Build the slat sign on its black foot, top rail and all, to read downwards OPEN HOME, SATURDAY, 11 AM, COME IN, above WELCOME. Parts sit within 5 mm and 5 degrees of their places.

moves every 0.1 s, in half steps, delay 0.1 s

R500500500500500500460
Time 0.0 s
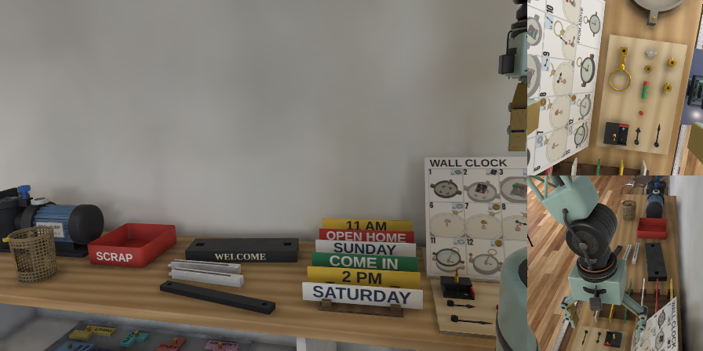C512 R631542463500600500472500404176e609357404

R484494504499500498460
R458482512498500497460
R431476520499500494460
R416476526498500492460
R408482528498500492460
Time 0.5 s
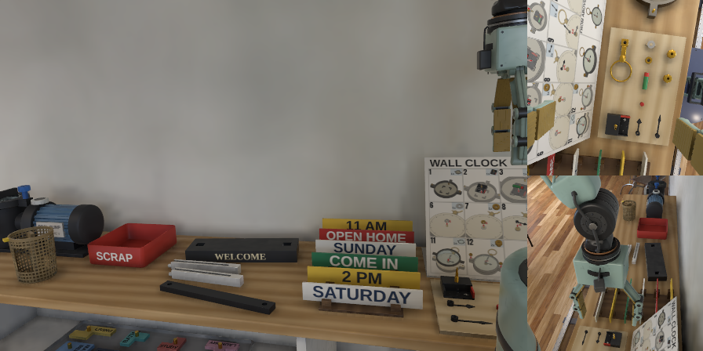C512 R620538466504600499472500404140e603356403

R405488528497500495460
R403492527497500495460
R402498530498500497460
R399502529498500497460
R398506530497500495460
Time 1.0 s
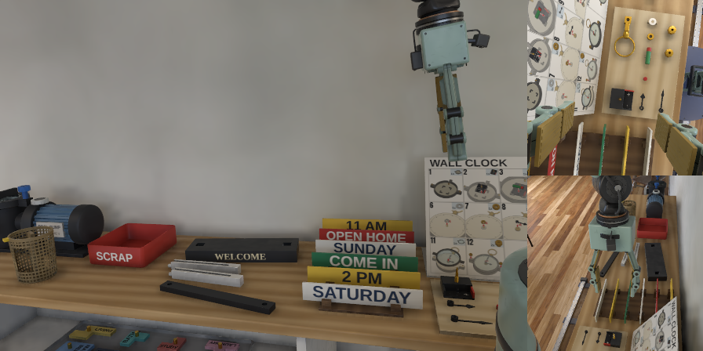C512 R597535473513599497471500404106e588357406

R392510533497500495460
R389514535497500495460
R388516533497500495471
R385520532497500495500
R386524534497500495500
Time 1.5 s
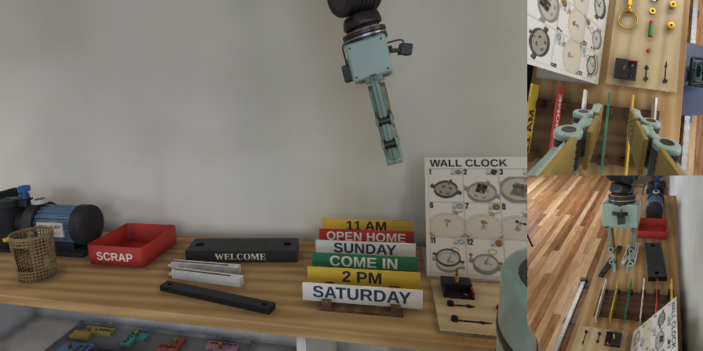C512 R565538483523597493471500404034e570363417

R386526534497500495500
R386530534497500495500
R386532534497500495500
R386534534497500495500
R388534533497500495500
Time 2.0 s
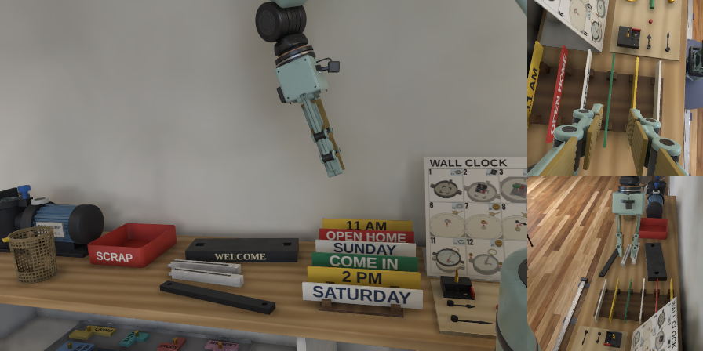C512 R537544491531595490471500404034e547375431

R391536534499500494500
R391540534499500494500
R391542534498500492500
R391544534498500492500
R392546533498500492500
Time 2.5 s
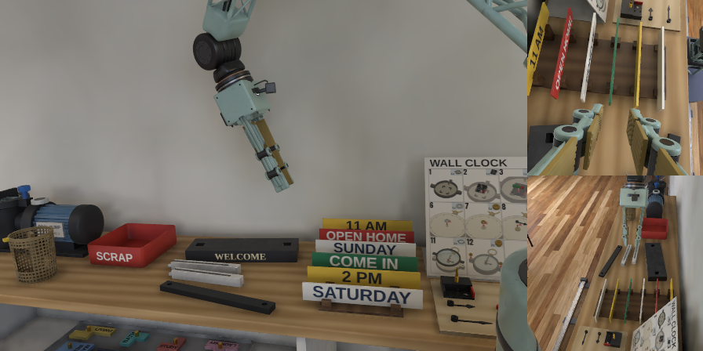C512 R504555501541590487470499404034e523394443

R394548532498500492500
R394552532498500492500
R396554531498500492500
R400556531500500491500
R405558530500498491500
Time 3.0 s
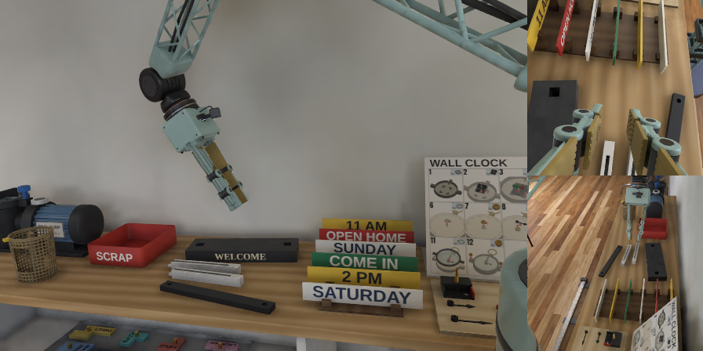C512 R476567509550585483470499405034e499421453

R414558527498498492500
R422556525499500494500
R432556522501500493500
R439554518501500493500
R444556518498498492500
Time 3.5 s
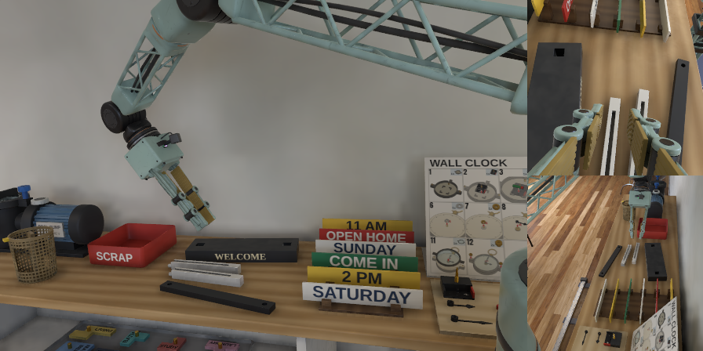C512 R454581516557580481469500405034e481455458

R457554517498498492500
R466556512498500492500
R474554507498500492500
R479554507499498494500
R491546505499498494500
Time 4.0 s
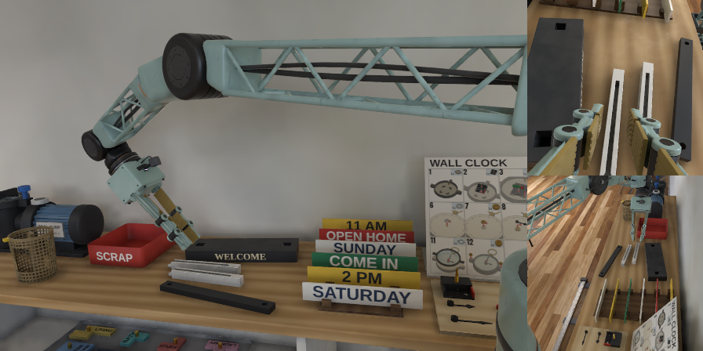C512 R443595519563575479469499405034e472489460

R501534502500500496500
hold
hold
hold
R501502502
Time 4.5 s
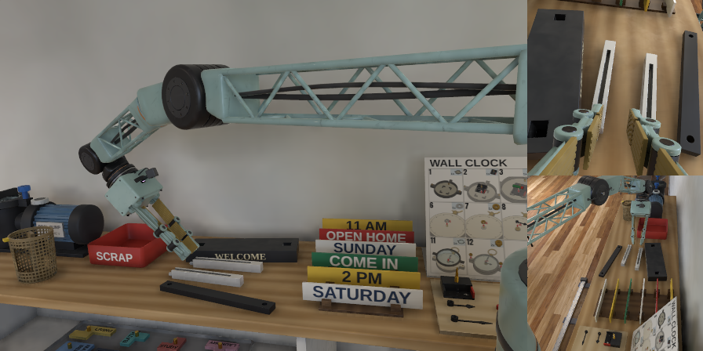C512 R442600519565573479470500405034e470503460

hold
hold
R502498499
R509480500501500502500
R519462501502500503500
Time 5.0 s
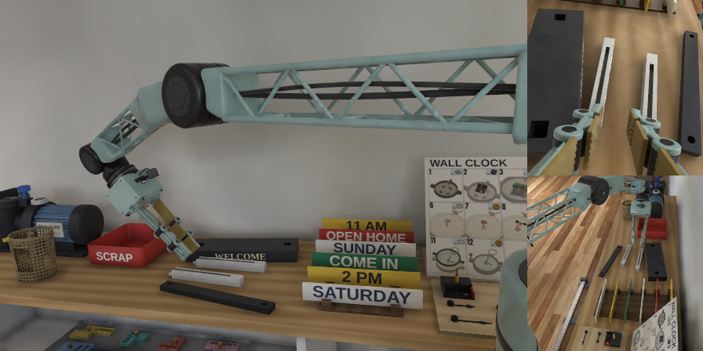C512 R443600519565573479470500405034e470502461

R532454500503500510500
R539462501502500512500
R547470499503500514500
R555492499505500518500
R568506499505500520500
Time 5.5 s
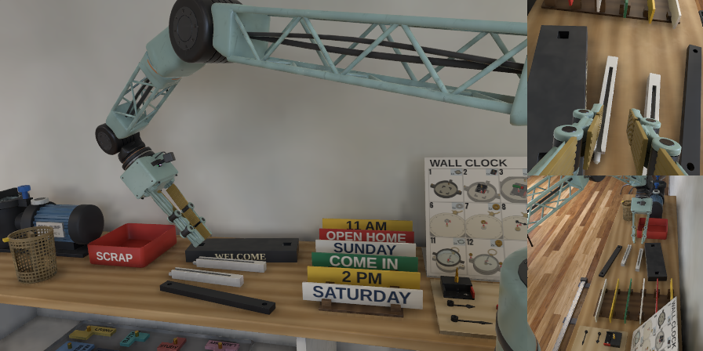C512 R453591519559579482470500405034e477472461

R568520499506502522500
R560532496506502519500
R542528497503500514500
R522518499502500508500
R509506500500500504500
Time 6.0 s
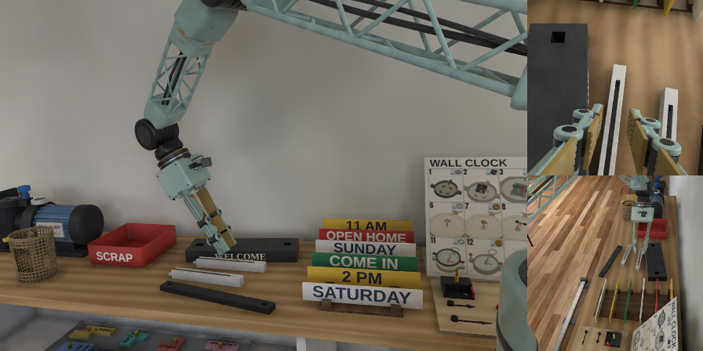C512 R468598518546588486470500405034e489449463

hold
hold
hold
R510520497
R519540494
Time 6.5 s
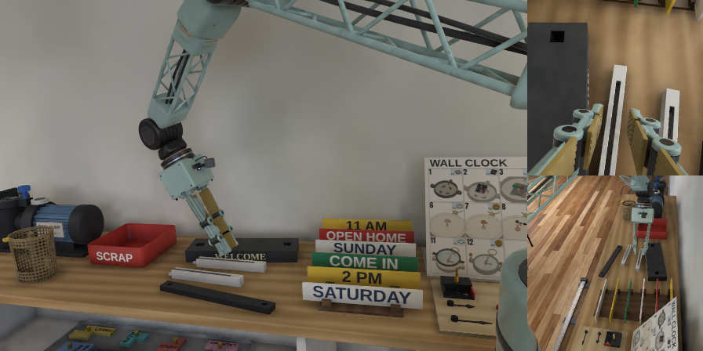C512 R469599518545588486470500405034e491447463

R522546494
R518534495
R510520497
R503508498503500501466
hold
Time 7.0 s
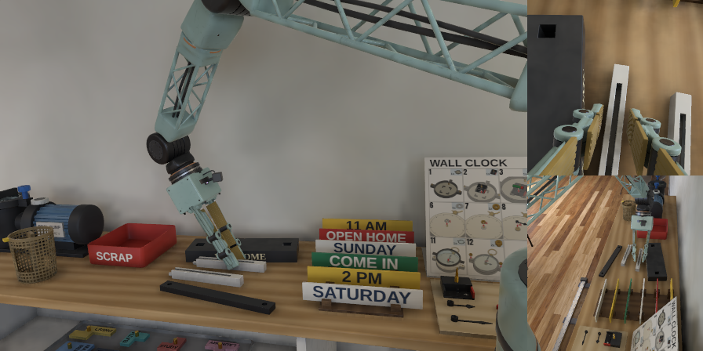C512 R474608517545588486470500405034e491451465

R500498500500500500500
hold
hold
hold
hold
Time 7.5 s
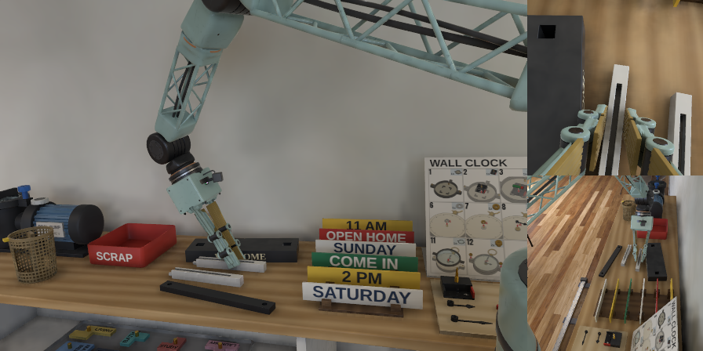C512 R474608517545588486470500405022e491450465

hold
R500496500
R500472500500500504500
R498442501500500509500
R498414501503500517500
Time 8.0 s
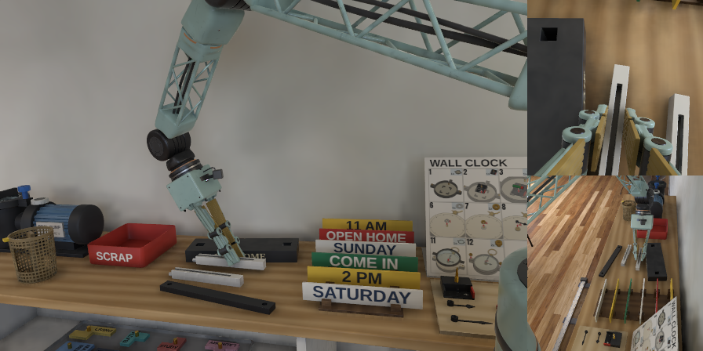C512 R473604517543589486470500405021e492448464

R499402503503498526500
R497394504501498531500
R497396506503498535500
R493398508504498539500
R488398511503498546500
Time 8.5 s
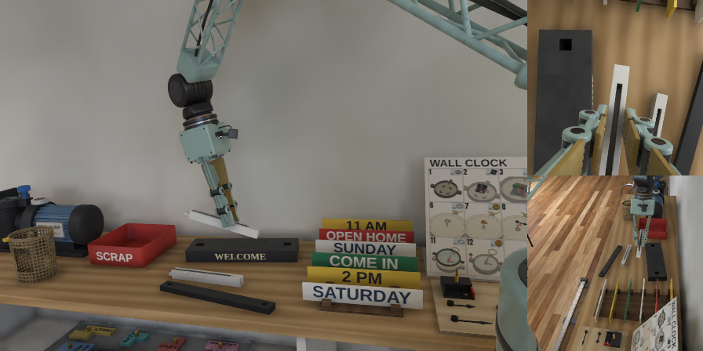C512 R472578518519598492473497404021e507418456

R486406517506496552500
R486428519505496550500
R484448520506496547500
R483468523507496544500
R485482522506498540500
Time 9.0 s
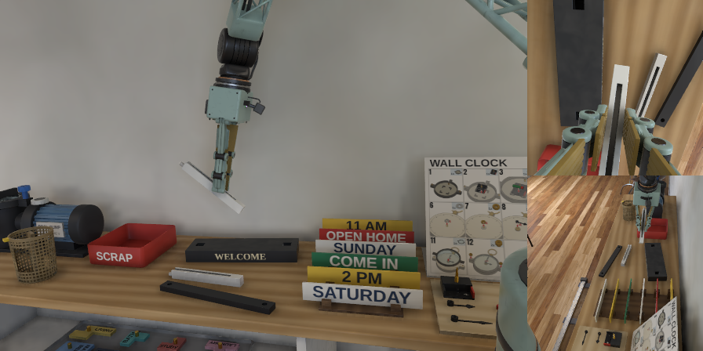C512 R468558522477597499479494402021e530395449

R487492521507498537500
R484502520505498534500
R484510520505498534500
R482516521507498533500
R483524523507498533500
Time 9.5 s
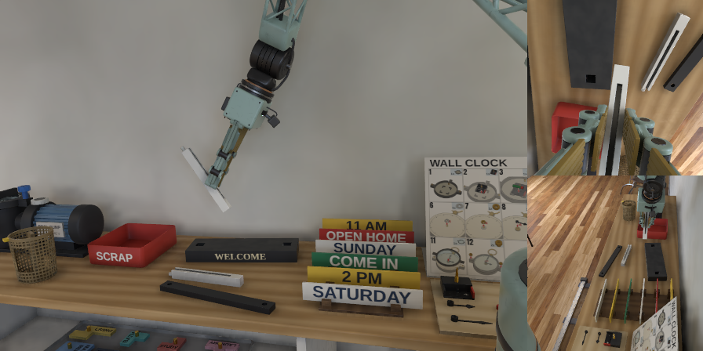C512 R465556527452587503483494402021e540394454

R481530524508498535500
R481540527508498535500
R478548531509498536500
R476560534510498538500
R473574538511500540500
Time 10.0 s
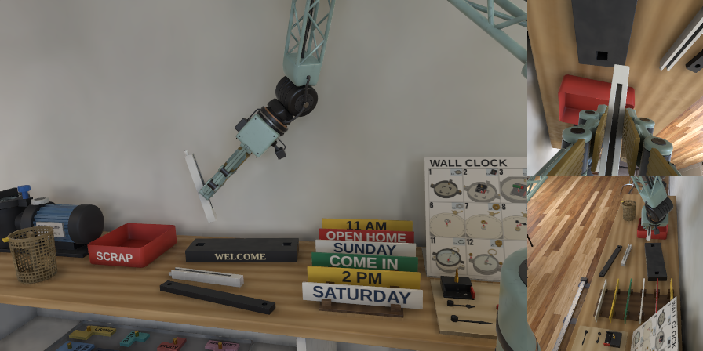C512 R460565533429570507486496401021e544407468

R475576537509502536500
R481568531507502528500
R486552519506502519500
R489532513
R496514505502502503500
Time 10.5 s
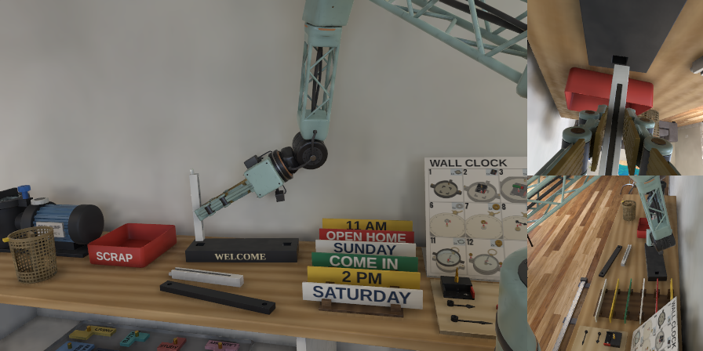C512 R454583541413547511488500401021e543434486

R498506501
hold
hold
hold
R500502500
R500506500
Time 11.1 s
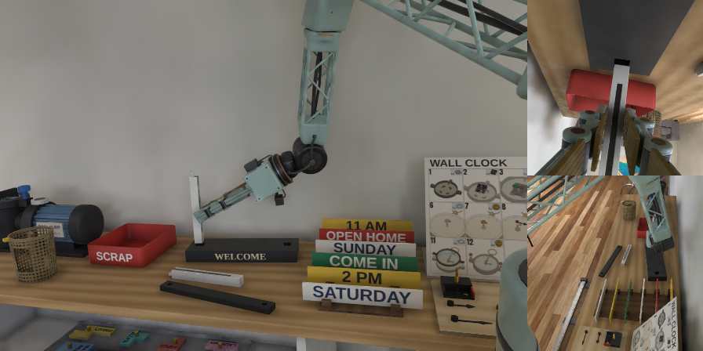C512 R453584542412547511487500401021e543436488

R500510500502500499500
R501512502
R500512500
R500512500
R500512500
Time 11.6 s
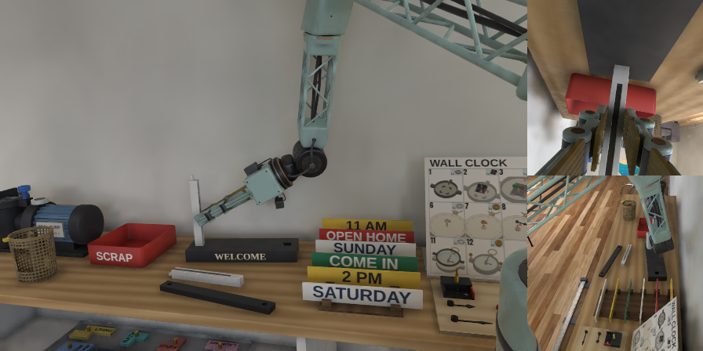C512 R454587542413547512487501401021e542438489

R500514500
R500512500
R500510500
R500510500
R500510500
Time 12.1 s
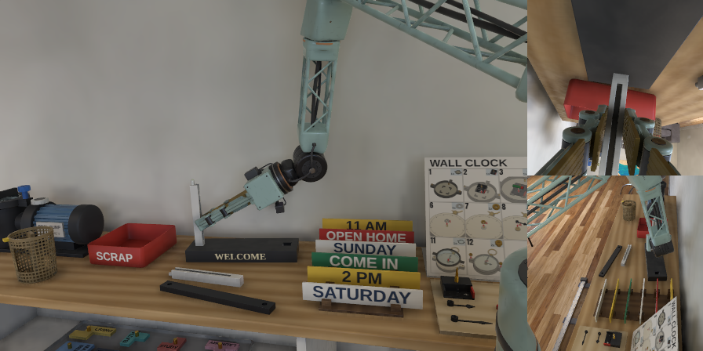C512 R454590542413547512487501401021e542441490

R500512500
R500512500
R500510500
R500510500
R500508500
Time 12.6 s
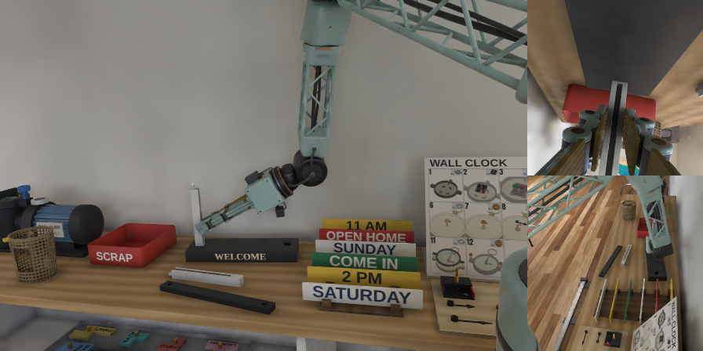C512 R454593542413547512487501401021e542443491

hold
hold
R500502500499500498513
hold
hold
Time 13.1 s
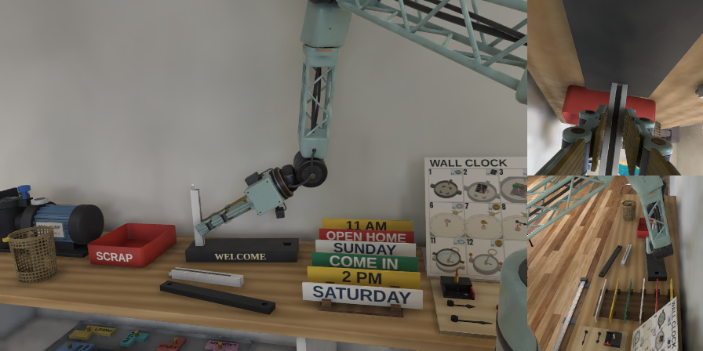C512 R454594542413547511487500401021e542444491

hold
hold
hold
hold
hold
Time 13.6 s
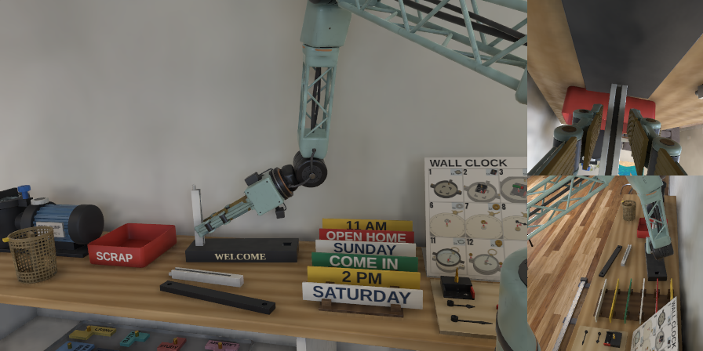C512 R454594542413548511487500401034e542444491

R504496500
R526484497
R552470491499500498500
R577456487495500487500
R584450483491500471500
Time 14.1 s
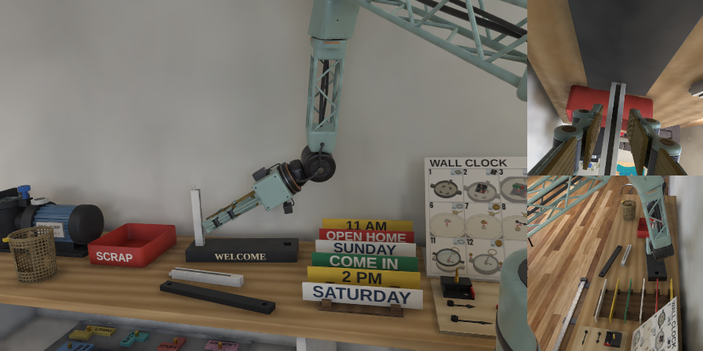C512 R462590541414549512486500401034e546440491

R570454474486498459500
R552462471483498452500
R528476475485500453500
R509484479488500458500
R498494480489500460500
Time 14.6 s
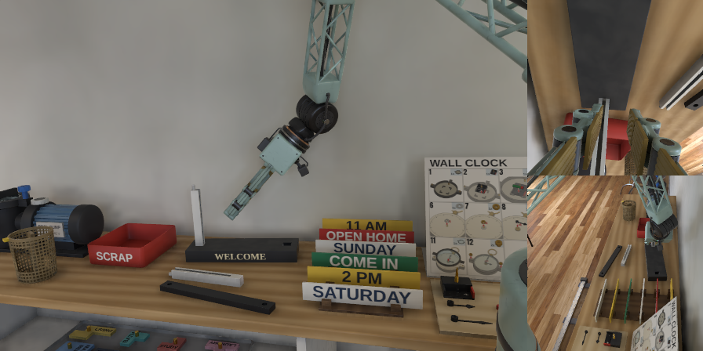C512 R476580534435576505485493401034e550414476

R492498482490502462500
R484498484490502466500
R481502483491500468500
R479506482493500467500
R473506481493502467500
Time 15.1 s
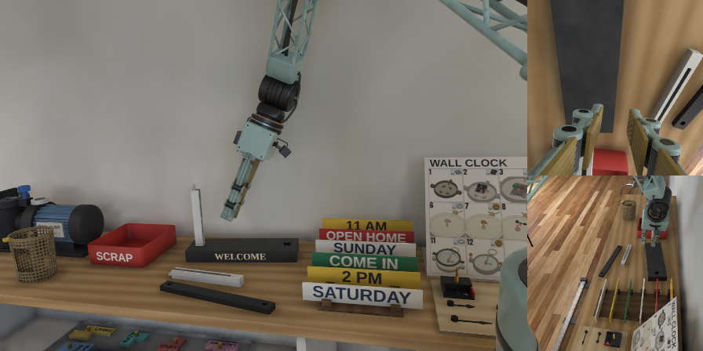C512 R473579529460592498481489402034e538408466

R469510481493502467500
R465512478492502465500
R460514477493502463500
R453518474490504457500
R444526469489504451500
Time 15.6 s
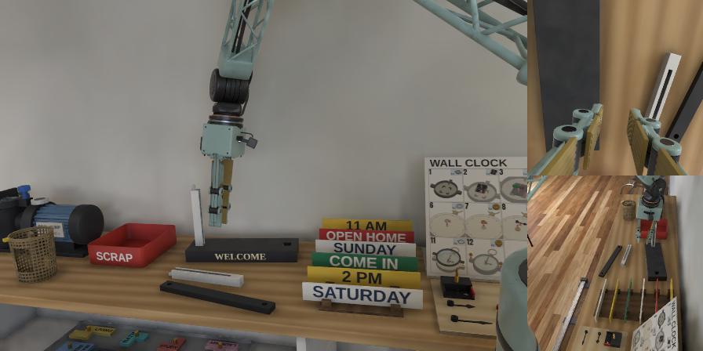C512 R464582523489599490476488404034e521413462

R439530468491502448500
R440532467492502449500
R448532469492504454500
R457532472493502458500
R462532473495500462500
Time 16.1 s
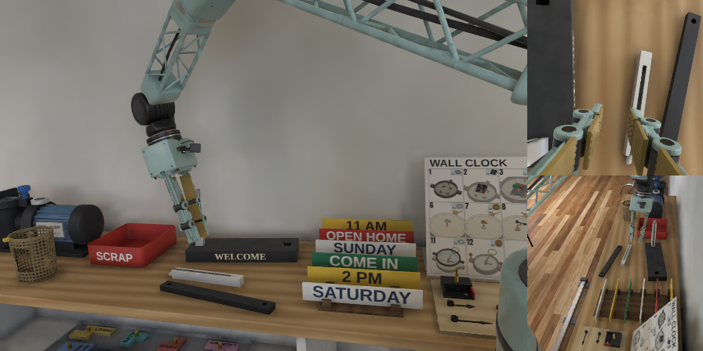C512 R450589515531593481467491406034e492440460

R466530476494502464500
R473532476495502466500
R484536475495500466500
R490532474496500468500
R494530478495500471500
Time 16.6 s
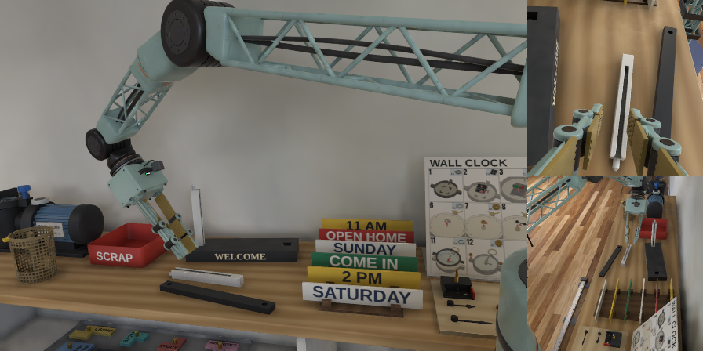C512 R443596509556580476465497407034e473474458

R501524481494502478500
R506516485496500484500
R505508493498500492500
R501504497
hold
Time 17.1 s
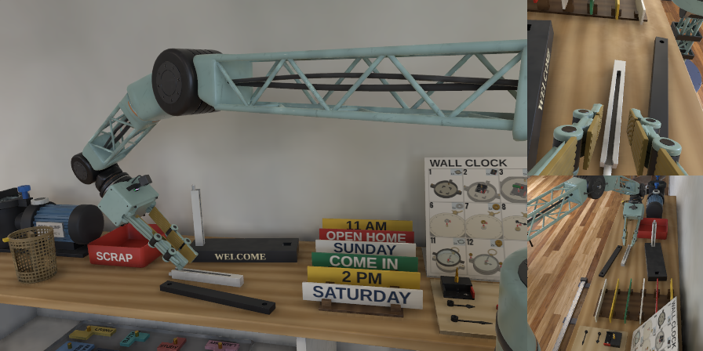C512 R443601505568568474464500407034e468496457

hold
R515516494
R531530490
R534534488
R525526491
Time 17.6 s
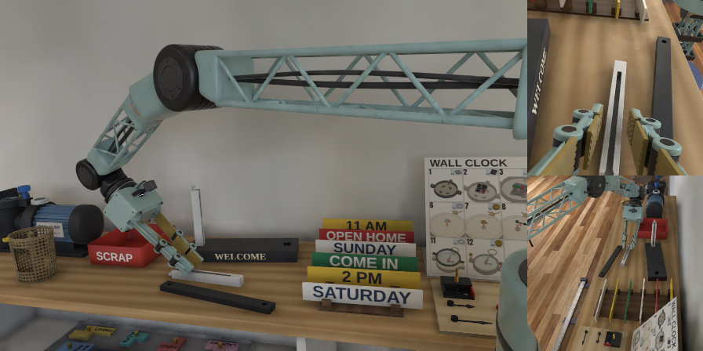C512 R448605504568568473464500407034e468494457

R515516494
R505506497500500500466
hold
R500500500
hold
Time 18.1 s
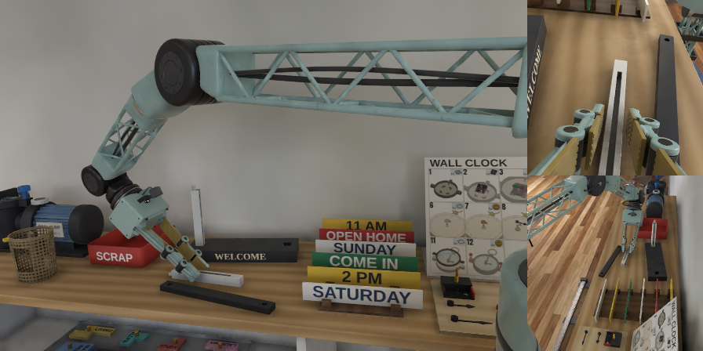C512 R450608503569568473464500407025e469492458

R500500500
hold
R500496500
R500472500506506499500
R504444503516514496500
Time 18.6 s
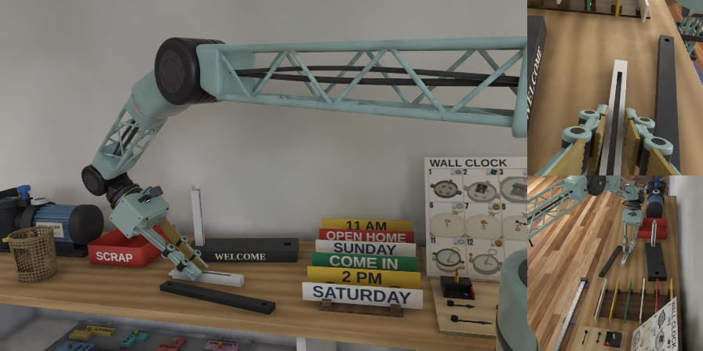C512 R451607503569568473463501407021e469491458

R515422510535530489500
R526416518552546482500
R538418522558554481500
R545426527561556482500
R553434532563558481500
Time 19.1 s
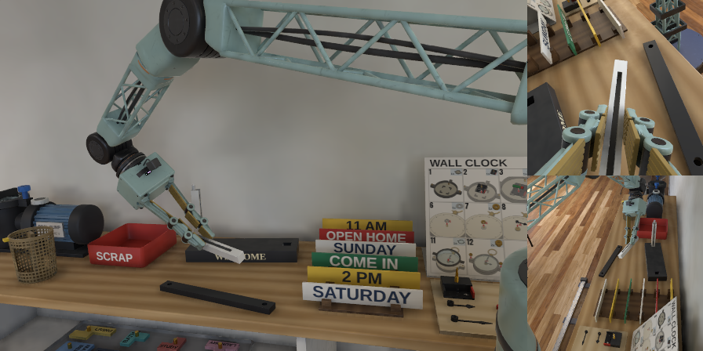C512 R456589506568570477439536430021e473470457

R557444537561556482500
R562450537561556482500
R563454538561558482500
R564460540562558484500
R565468542562556484500
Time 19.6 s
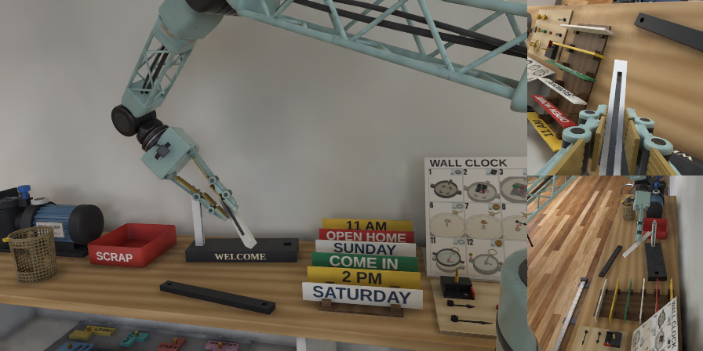C512 R471574515567571481427569501021e484451459

R566472541563558485500
R565478539561556486500
R564484537559556487500
R560492538559556487500
R557500537560556489500
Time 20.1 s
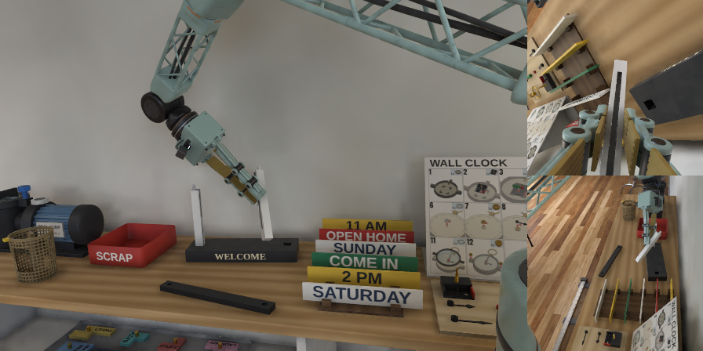C512 R489567526567572485457554572021e495440463

R556510535560554489500
R549520530555550492500
R538530522549542493500
R524528514534530495500
R510520506520516498500
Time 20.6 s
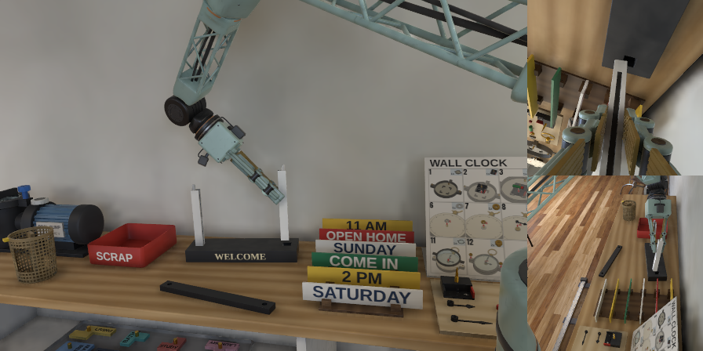C512 R504572535568573490508506600021e502438467

R502510503509506500500
R500502500
R500500500500500500500
hold
hold
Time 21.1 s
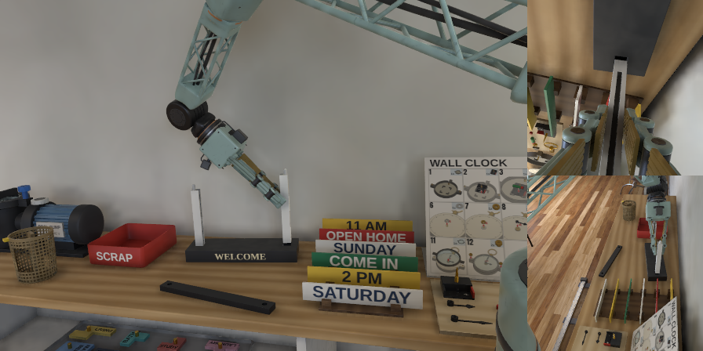C512 R505574535568573492513500599021e503439468

R500502500
R499508498
R499510498
R500512500
R500510500501500502500
R500510500
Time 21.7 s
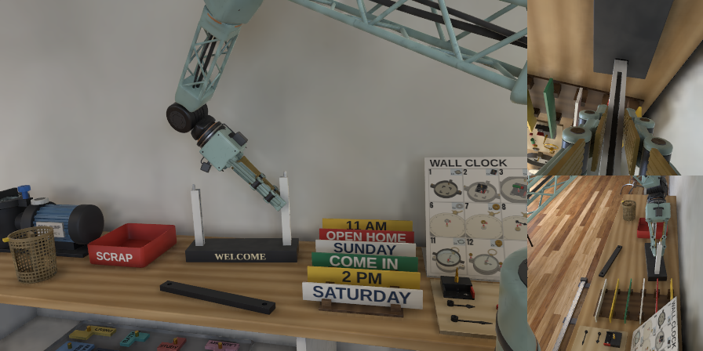C512 R505576535568573491513500599021e502440469

R500510500
R500512500
R500512500
R500510500
R500510500
